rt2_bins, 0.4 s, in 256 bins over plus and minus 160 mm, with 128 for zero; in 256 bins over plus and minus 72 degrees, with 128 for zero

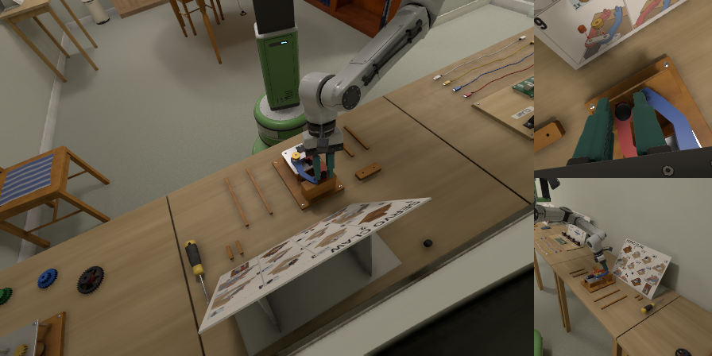R 770 18 96, 36 -1 -93, -2 -100 0, 24. Base. Camera 1150 -99 648, -58 -6 -81, 11 98 -15

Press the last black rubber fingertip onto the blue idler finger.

0 127 131 151 125 129 138 190 128 128 128
